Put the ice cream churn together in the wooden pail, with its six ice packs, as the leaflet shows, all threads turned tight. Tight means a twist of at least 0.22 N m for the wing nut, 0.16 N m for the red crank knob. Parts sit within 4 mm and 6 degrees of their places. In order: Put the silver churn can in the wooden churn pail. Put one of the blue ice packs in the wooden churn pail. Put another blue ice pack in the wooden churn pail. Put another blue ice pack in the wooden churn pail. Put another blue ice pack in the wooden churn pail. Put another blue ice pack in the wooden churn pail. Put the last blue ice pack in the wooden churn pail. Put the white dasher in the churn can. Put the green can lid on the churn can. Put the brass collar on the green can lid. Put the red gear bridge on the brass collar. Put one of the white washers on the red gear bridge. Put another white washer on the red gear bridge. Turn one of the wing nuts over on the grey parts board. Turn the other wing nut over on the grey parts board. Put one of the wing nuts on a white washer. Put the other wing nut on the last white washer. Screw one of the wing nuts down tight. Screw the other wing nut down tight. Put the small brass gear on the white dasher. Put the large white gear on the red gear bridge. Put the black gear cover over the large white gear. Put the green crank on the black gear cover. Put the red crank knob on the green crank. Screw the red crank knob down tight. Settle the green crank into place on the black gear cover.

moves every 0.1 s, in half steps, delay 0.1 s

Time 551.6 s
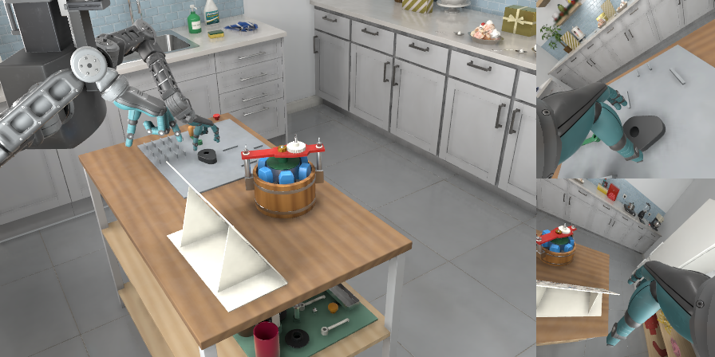C531 R422632526499600501600501509072t515488623i516605624m507544575r490540566e328629491 L420739728499600501426500432090t515506624i524401625m506401625r490460566e363640775

L499522502
L500506500
hold
hold
hold
hold
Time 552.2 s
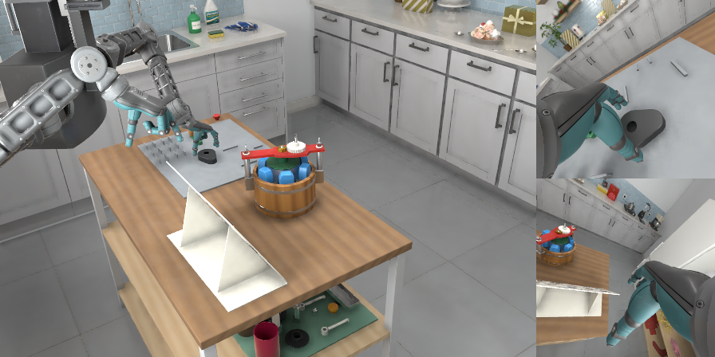C531 R422632526499600500600501509072t515488623i516605624m507544575r490540566e328629491 L420742728500600501426500432090t515506624i524401625m506401625r490460566e365641775

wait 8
L500514500e517502495
L500528500502498499500
L502530499
L498524499
L500514500
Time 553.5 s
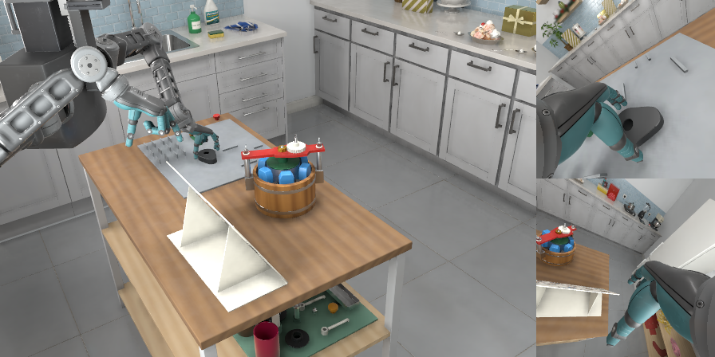C531 R422632526499600500600501509072t515488623i516605624m507544575r490540566e328628491 L420747728500600501427501432090t515506624i524401625m506401625r490460566e370642773

L502504499
hold
hold
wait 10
Lt500495500i500505500m500506501
hold
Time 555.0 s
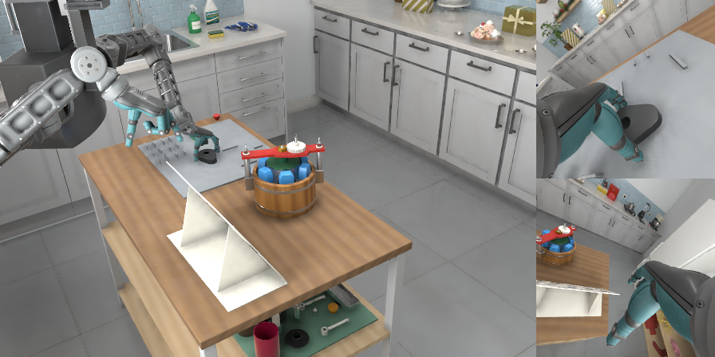C531 R422632526499600500600501509072t515488623i516605624m507544575r490540566e328628491 L420748728500600501427501432090t515506624i524401625m506401625r490460566e370643773

Li500505500m500506500
Lt500496500i500505500m500505500
Lt500495500i500505500m500505500
Li500505500m500505500
Lt500496500i500505500m500505500
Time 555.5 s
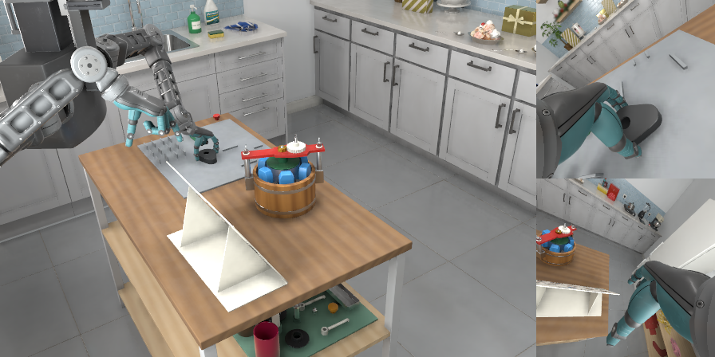C531 R422632526499600500600501509072t515488623i516605624m507544575r490540566e328628491 L420748728500600501427501432073t515498625i524410625m506410625r490460566e370643773

Lt500496500i500505500m500505500
Lt500501500i500501500m500499500
Lt500492500i500503500m500503499r500500499
Lt501482500i499507500m500507499r500500497
Lt501475499i499510500m500511499
Lt501477499i499511500r500500497
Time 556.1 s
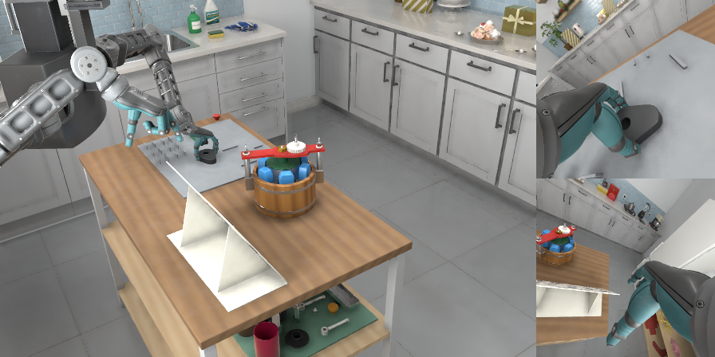C531 R422632526499600500600501509072t515488623i516605624m507544575r490540566e328628491 L420748728500600501427501432068t515496624i524413625m506413625r490460565e370643773

Lt501477498i499512499m500512498r500500497
hold
Lr500500497
Li499512500r500499497
hold
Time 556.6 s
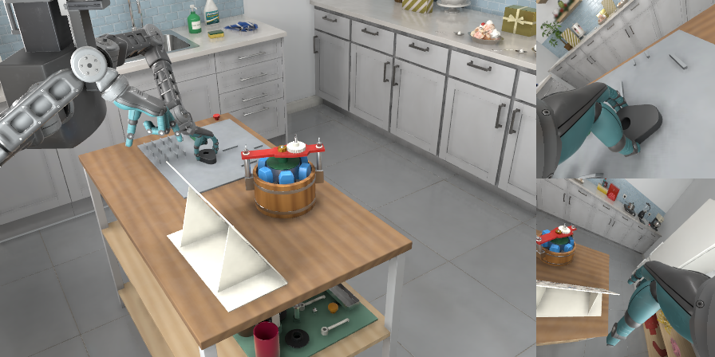C531 R422632526499600500600501509072t515488623i516605624m507544575r490540566e328628491 L420748728500600501427501432066t515495624i524414625m506413625r490460560e370643773

hold
Lr500499498
hold
hold
Lr500499499
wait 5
L500478500500504500500
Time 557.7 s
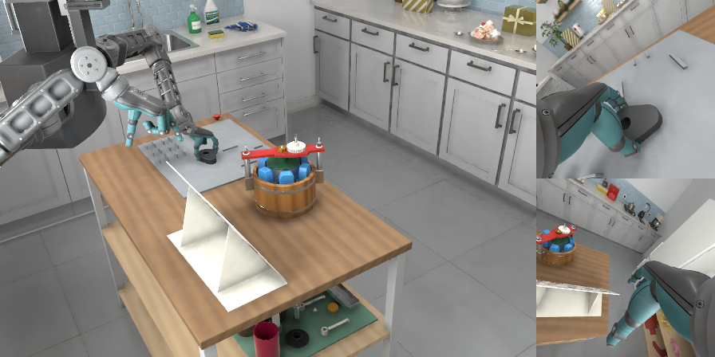C531 R422632526499600500600501509072t515488623i516605624m507544575r490540566e328628491 L420748728500600501427501432066t515495624i524414625m506413625r490457556e370643773

L503452497500508500500
L511426488500518500500
L523408479500528500500
L536406467500534500500
L545414456500536500500
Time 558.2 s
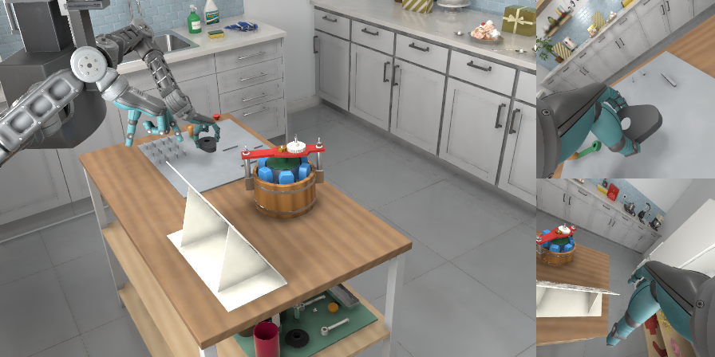C531 R422632526499600501600501509072t515488623i516605624m507544575r490540566e328628491 L425728723500600502415501447066t515495624i524414625m506413625r490457556e359637776

L552424449500538500500
L553434447500538500500
L555444446498538501500
L556450448500538500500
L554456449500538500500
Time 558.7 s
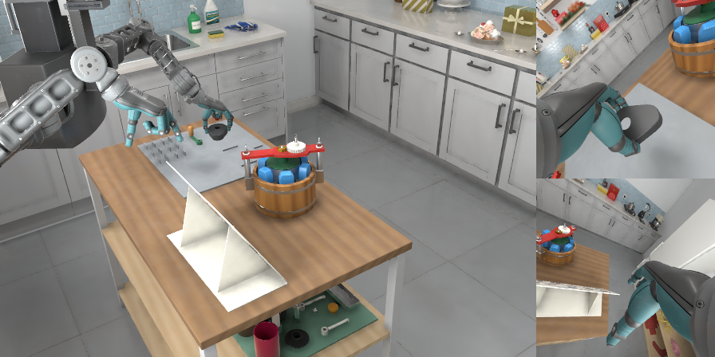C531 R422632526499600500600501509072t515488623i516605624m507544575r490540566e328628491 L440711709500600502402500481066t515495624i524414625m506413625r490457556e364636775

L552460449500538500500
L550462450500538500500
L551464452498538501500e546488487
L551468452498538501500
L552468451499538498500
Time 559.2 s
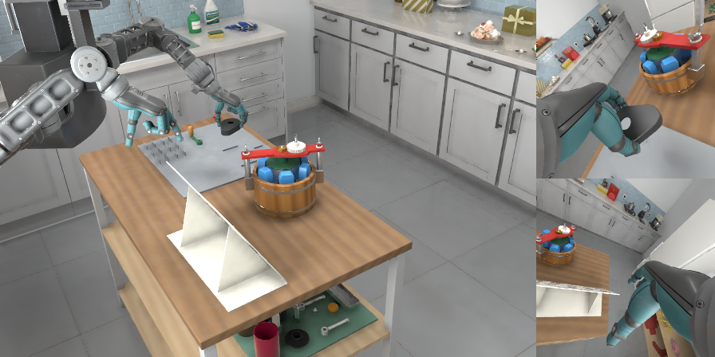C531 R422632526499600500600501509072t515488623i516605624m507544575r490540566e327628491 L454701696500600502401499517066t515495624i524414625m506413625r490457556e377634772

L550472450499538498500
L550472450500536500500
L552472451500536500500
L554474449498538501500
L555474446498538501500
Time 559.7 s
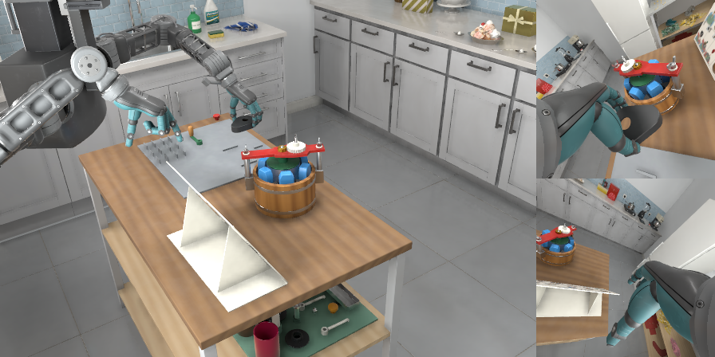C531 R422632526499600500600501509072t515488623i516605624m507544575r490540566e327628491 L468693682500600502414499550066t515495624i524414625m506413625r490457556e392631764

L557472446499538498500e558484456
L558474443499538498500e560482449
L562476440500538500500e562492442
L567476437500538500500
L570476434500536500500
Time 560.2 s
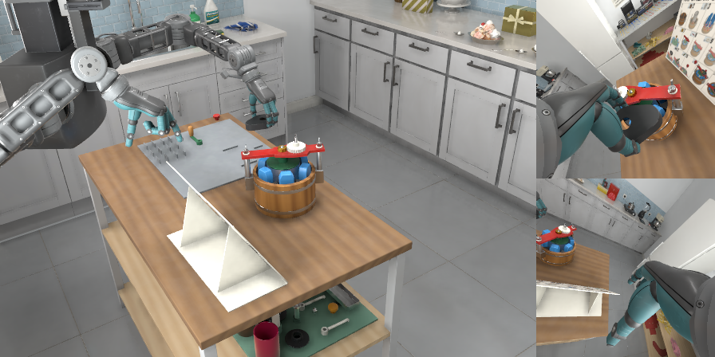C531 R422632526499600500600501509072t515488623i516605624m507544575r490540566e328628491 L485686666500600502437499578066t515495624i524414625m506413625r490457556e409629749

L574478431500536500500
L577478428499536498500
L573484429499534498500
L565490437499528498500
L546504457499518498500
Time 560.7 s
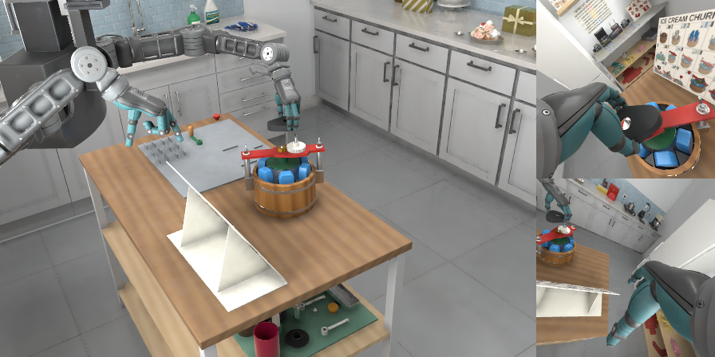C531 R422632526499600500600501509072t515488623i516605624m507544575r490540566e328628491 L505681647500600501465499594066t515495624i524414625m506413625r490457556e425633720

L525516478501510498500
L511514495
L504504499
hold
hold
